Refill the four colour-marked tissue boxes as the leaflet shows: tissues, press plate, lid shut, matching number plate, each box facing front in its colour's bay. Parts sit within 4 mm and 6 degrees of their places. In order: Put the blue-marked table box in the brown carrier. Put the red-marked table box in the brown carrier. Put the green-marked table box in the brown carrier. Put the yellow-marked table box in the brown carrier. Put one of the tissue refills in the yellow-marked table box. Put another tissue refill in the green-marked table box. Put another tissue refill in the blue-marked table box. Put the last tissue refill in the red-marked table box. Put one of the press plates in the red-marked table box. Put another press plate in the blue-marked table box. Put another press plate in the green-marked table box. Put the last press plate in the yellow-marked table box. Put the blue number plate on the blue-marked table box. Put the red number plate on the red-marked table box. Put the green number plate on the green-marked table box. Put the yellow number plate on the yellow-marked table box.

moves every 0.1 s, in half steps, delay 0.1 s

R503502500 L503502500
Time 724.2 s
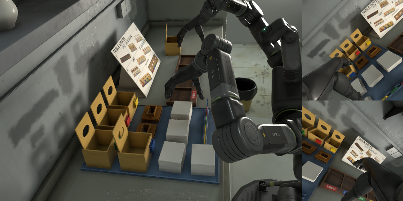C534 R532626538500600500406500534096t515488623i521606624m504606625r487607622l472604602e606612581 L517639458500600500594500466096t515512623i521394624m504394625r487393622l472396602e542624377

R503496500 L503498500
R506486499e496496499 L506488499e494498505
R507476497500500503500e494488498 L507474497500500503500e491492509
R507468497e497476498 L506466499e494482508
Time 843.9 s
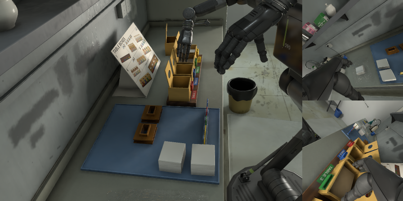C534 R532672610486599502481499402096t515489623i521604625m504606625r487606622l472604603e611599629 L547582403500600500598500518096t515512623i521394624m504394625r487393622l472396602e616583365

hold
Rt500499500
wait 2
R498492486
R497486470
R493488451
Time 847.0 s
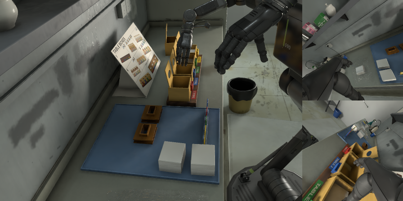C534 R529668591486599502481500402096t515482620i521611621m504612622r487613618l473605602e609600628 L547582403500600500598500518096t515512623i521394624m504394625r487393622l472396602e616583365

R489496399
R486498392l499504498
R486498392
R488500390l499503498e450534481
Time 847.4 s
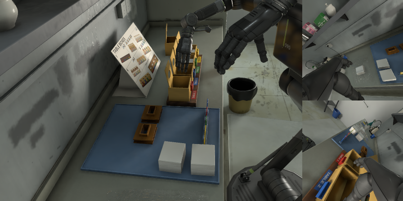C534 R527667572486599502481500402096t515482620i521612621m504612622r487613618l473607600e603605627 L547582403500600500598500518096t515512623i521394624m504394625r487393622l472396602e616583365

R488500390e440528474
R486500389e436532469
R486500392
R486502392
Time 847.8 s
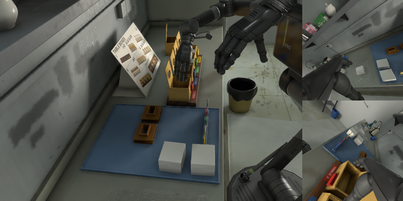C534 R524667545486599502481500402096t515482620i521612621m504612622r487613618l472610598e591612621 L547582403500600500598500518096t515512623i521394624m504394625r487393622l472396602e616583365

R485500393499502502500
R485502391
R484504392
R484504392
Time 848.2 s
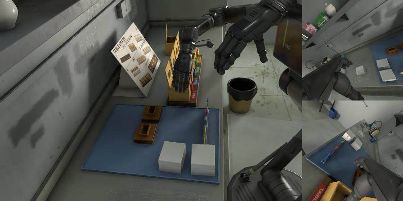C534 R521667521486599502480499402096t515482620i521612621m504612622r487613618l472610598e576620610 L547582403500600500598500518096t515512623i521394624m504394625r487393622l472396602e616583365

R483504394500502500500
R480506394e441514418
R479510396e446510414
R476510396499502502500
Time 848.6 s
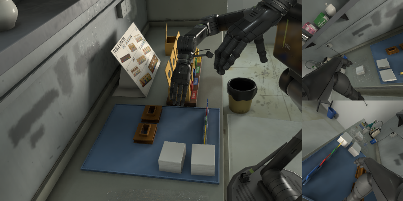C534 R517668498487599503479500402096t515482620i521612621m504612622r487613618l472610598e562625592 L547582403500600500598500518096t515512623i521394624m504394625r487393622l472396602e616583365

R473514397
R470514397499502502500
R472516399499502502500
R473518400499502502500
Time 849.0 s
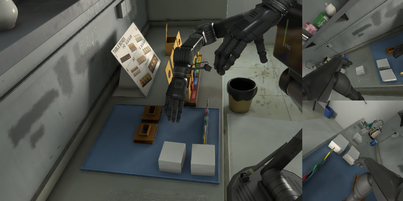C534 R510671474487599503478500402096t515482620i521612621m504612622r487613618l472610598e553628570 L547583403500600500598500518096t515512623i521394624m504394625r487393622l472396602e616583365

R473518400499502502500
R475516398
R476516399499502502500e499488388
R479514402
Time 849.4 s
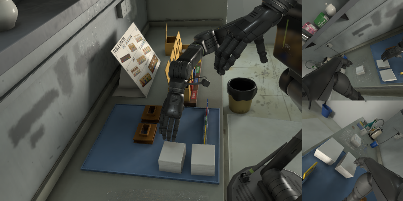C534 R505675452487599503477500403096t515482620i521612621m504612622r487613618l472610598e550629547 L547582402500600500598500518096t515512623i521394624m504394625r487393622l472396602e616583365

R484510420
R490508441e509476425
R493506465e504472454
R494502484e501482474
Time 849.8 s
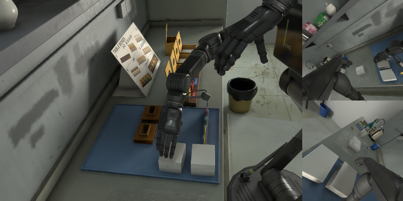C534 R502676435487599503476500403096t515482620i521612621m504612622r487613618l472610598e552625525 L547582402500600500598500518096t515512623i521394624m504394625r487393622l472396602e616583365

hold
R500502500
hold
hold
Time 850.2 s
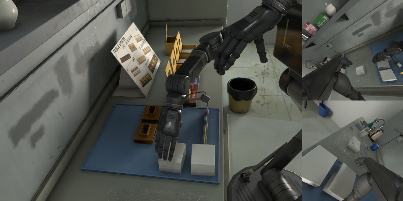C534 R501677433487599503476500403096t515482620i521612621m504612622r487613618l472610598e552622522 L547582403500600500598500518096t515512623i521394624m504394625r487393622l472396602e616583365

hold
hold
R501500506
R503500507
R503500507
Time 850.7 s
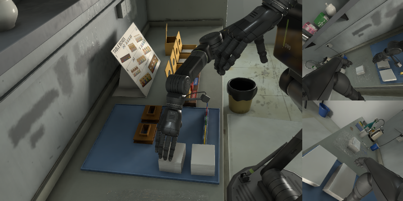C534 R501677433487599503476500403096t515482620i521612621m504612622r487613618l472610598e552623522 L547582402500600500598500518096t515512623i521394624m504394625r487393622l472396602e616583365

hold
hold
hold
R503518502502500501500e501498496
R503534502e503500492
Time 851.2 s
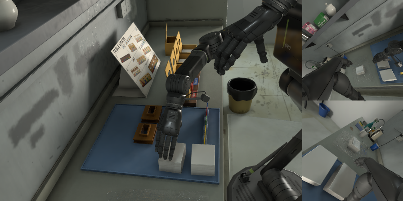C534 R502677434487599503476500403096t515482620i521612621m504612622r487613618l472610598e552623523 L547583402500600500598500518096t515512623i521394624m504394625r487393622l472396602e616583365

R502540501e507506490
R502536501
R503528502
R500516503
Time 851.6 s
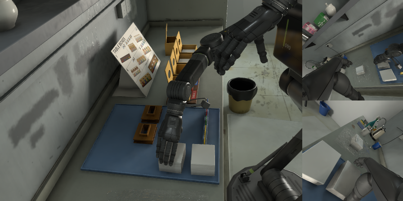C534 R502684434486599504476500403096t515482620i521612621m504612622r487613618l472610598e553624521 L547582402500600500598500518096t515512623i521394624m504394625r487393622l472396602e616583365

R500508503
hold
hold
Rt500504502i500498502m500498502r500498501l500493505
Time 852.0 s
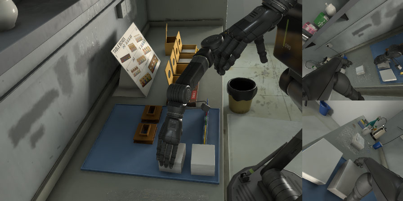C534 R502687434486599504476500403096t515482620i521612621m504612622r487613618l472610598e554625520 L547583402500600500598500518096t515512623i521394624m504394625r487393622l472396602e616583365

Rt500509504i500493504m500492503r500492504l500489507
Rt500512504i500487504m500488503r500489503l501488507
Rt500510503i500491503m500488502r500489502l501492504
Rt500499500i500501500m500494501
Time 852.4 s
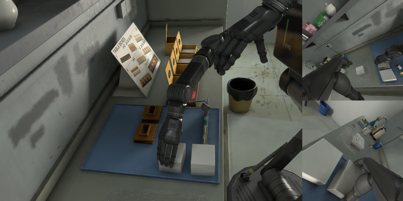C534 R502686434486599504476500403096t515487623i521605624m504604625r487604621l472598605e554625520 L547582402500600500598500518096t515512623i521394624m504394625r487393622l472396602e616583365

Rt500512503i500497501m500497501r500497501l499503499
Rt500529504i499487503m500494500r501496501l499504498
Rt500543502i499478504m500490500r501495501
Rt500541502
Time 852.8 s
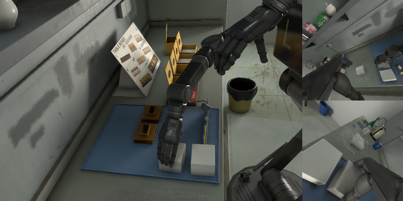C534 R502686434486599503476500403096t516490623i521605624m504601625r487601622l472598606e554625520 L547582403500600500598500518096t515512623i521394624m504394625r487393622l472396602e616583365

R500496503t501544502i500475505m500485500r500495501l500499500
R500488503t501541502i500475504r500495501l500498501
R500486503
R502488501
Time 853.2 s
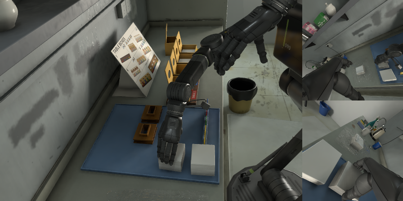C534 R502684434486599504476500403086t516498626i521600626m504598626r488598622l473595607e553625521 L547583402500600500598500518096t515512623i521394624m504394625r487393622l472396602e616583365

Rt500536500m500486499r500495500
hold
R503498502
Rr500494500
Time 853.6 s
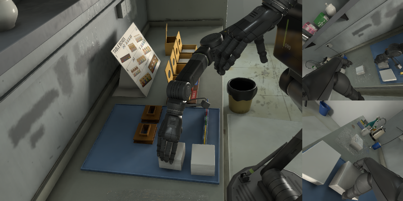C534 R502683434486599504476500403084t516499626i521598626m504597625r488597622l473595607e553624521 L547582403500600500598500518096t515512623i521394624m504394625r487393622l472396602e616583365

hold
R501500506
R503492520i500481503m501487500r500493501
R508484540
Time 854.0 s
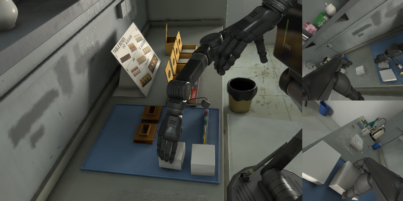C534 R502683435486599504476500403083t516499626i521598626m504597625r487597622l473595607e553624522 L547583402500600500598500518096t515512623i521394624m504394625r487393622l472396602e616583365

R512478565
R517474586t498534500r500494501
R518472599e484482612
R521472601e492480610
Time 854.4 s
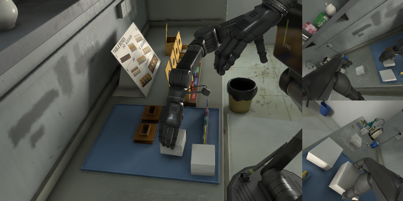C534 R504677449486599503476500403084t516499626i521599626m504597625r487597622l473595607e548623539 L547583403500600500598500518096t515512623i521394624m504394625r487393622l472396602e616583365

R521472601e501482604
R521472601e511484604
R521472601e518484602
R523472602501498498500e523484595
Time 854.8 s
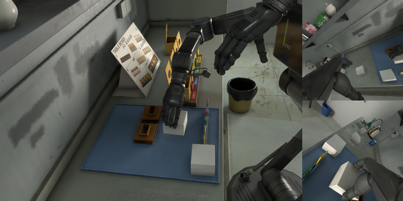C534 R508671471486599503476500403084t515499626i521599626m504597625r487597622l473595607e548619563 L547582402500600500598500518096t515512623i521394624m504394625r487393622l472396602e616583365

R522472600e528480591
R522472600e535478592
R523472602498498499500e542480589
R523474602
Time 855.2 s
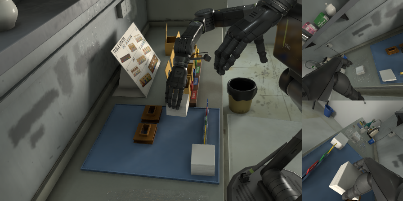C534 R513665493486599503477500403084t515499626i521599626m504597625r487597622l473595607e554615583 L547582403500600500598500518096t515512623i521394624m504394625r487393622l472396602e616583365

R525476602
R524478601501498498500
R524480601
R525484602500498500500t500533501i501481503r499494501
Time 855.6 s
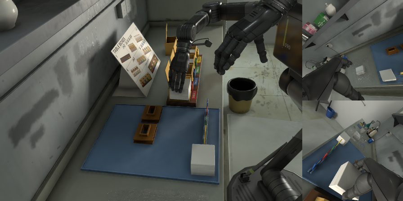C534 R517659515486599503478499402084t515499626i521599626m504597625r487597622l473595607e566612602 L547582403500600500598500518096t515512623i521394624m504394625r487393622l472396602e616583365

R524490604500498500500
R521494604
R520502603501498498500
R517508603
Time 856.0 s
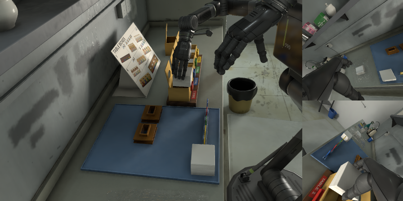C534 R522657537485599502479499402085t515497626i522598627m504596626r487597622l473595607e581609616 L547582403500600500598500518096t515512623i521394624m504394625r487393622l472396602e616583365

R514512604500498500500i500483503m500488500r500495500
R513512605500498500500
R511512601
R510514596
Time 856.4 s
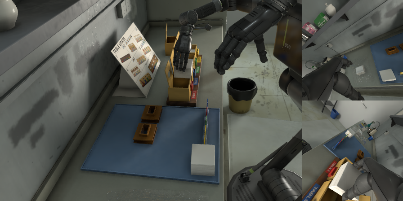C534 R524659560485599502481499402085t515497626i522599626m504596626r487596622l473595607e596605624 L547582403500600500598500518096t515512623i521394624m504394625r487393622l472396602e616583365

R507512579
R505508558501498498500
R503506534
R501504516
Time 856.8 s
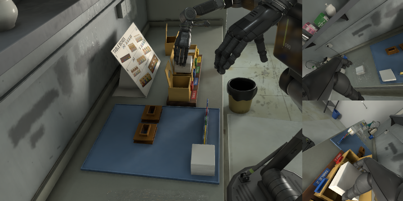C534 R526661576486599502481499402085t515497626i522599626m504596626r487596622l473595607e604602627 L547582403500600500598500518096t515512623i521394624m504394625r487393622l472396602e616583365

R501502506
hold
Rt501534501i499483502r500494501
hold
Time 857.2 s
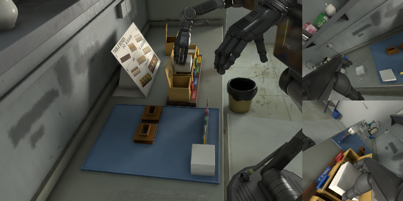C534 R526661578486599502482499402085t515497626i522599626m504596626r487596622l473595607e605602627 L547582403500600500598500518096t515512623i521394624m504394625r487393622l472396602e616583365

hold
hold
R501502496
R500502493
R501502496
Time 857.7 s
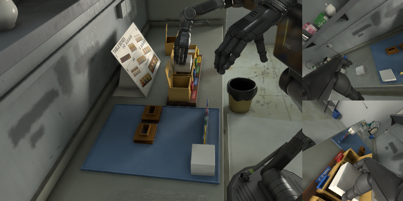C534 R526661577486599502481499402085t515496625i521598627m504595626r487595622l473595607e605602627 L547582403500600500598500518096t515512623i521394624m504394625r487393622l472396602e616583365

hold
Rt502535501i500485502m500490500r500496500
hold
hold
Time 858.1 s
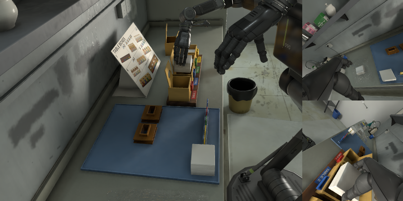C534 R526662577486599502481499402085t516496625i521598627m504595626r487595622l473595607e604602627 L547582403500600500598500518096t515512623i521394624m504394625r487393622l472396602e616583365

hold
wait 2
R497506498496500495500
R495512497494500491500
R495524497495500494500
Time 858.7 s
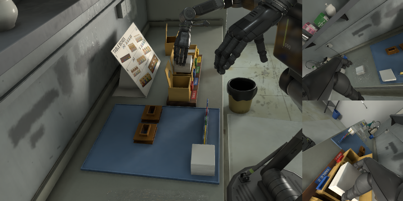C534 R526662577488599501482499402085t516496625i521598627m504595626r487595622l473595607e604603627 L547582403500600500598500518096t515512623i521394624m504394625r487393622l472396602e616583365

R500532497
R501536498t500535501r500495501
R501534498
R501526498
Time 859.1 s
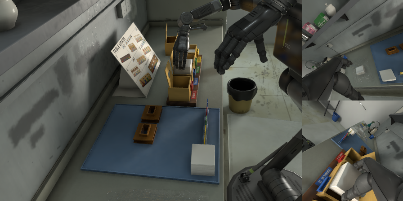C534 R525668576491600498482497402085t516496625i521598627m504595626r487595622l473595607e601605626 L547582403500600500598500518096t515512623i521394624m504394625r487393622l472396602e616583365

R498516499t499535501i500486502r500496500
R501508498
R501504498
hold
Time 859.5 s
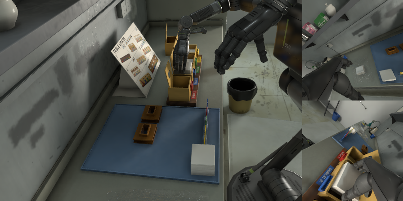C534 R525672576490600498481497402085t515496625i521598626m504595626r487595622l473595607e601605626 L547582403500600500598500518096t515512623i521394624m504394625r487393622l472396602e616583365

hold
Rt500526502i500489502m500492500r500496500
Rt500509501i500497501m500497500r500499500
Rt500499500i500501500m500501500r500501500
Ri500502499m500502500r500502500l500501499
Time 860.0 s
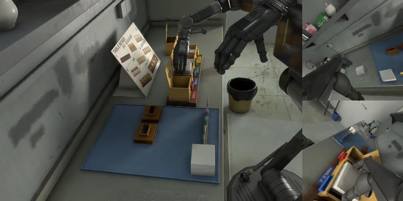C534 R525672576490600499481497402087t515495625i521598627m504595626r487595622l473595607e601605626 L547582403500600500598500518096t515512623i521394624m504394625r487393622l472396602e616583365

Rt500501500i500502499m500502500r500502500l500502499
Rt500501500i500502499m500502500r500502500l500503498
Rt500501500i500504498m500502500r500503500l499505498
Rt500497499i500507498m500507500r500507500l499507497
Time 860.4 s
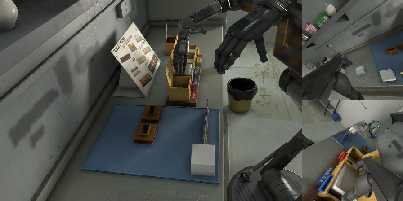C534 R525672576490600498481497402089t515494625i521597627m504598626r487598622l473595607e601605626 L547582403500600500598500518096t515512623i521394624m504394625r487393622l472396602e616583365

Rt500496499m500506499l499507497
Rr500504499l499506497
Ri500502499m501502499r501502499
Rt500499500
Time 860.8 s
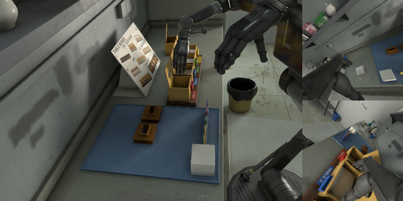C534 R525672576490600499481497402096t515490623i521604625m503605626r487605622l472603603e601605626 L547582403500600500598500518096t515512623i521394624m504394625r487393622l472396602e616583365

Rt500499500i500502499m500501500
hold
hold
hold
R499492487
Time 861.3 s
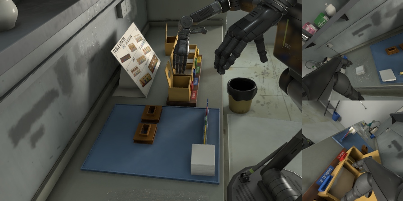C534 R525672576490600499481497402096t515488623i521601626m504606625r488606621l472604602e601605626 L547582403500600500598500518096t515512623i521394624m504394625r487393622l472396602e616583365

R498484472
R495488452
R494500439e474504491
R495520449e471504489
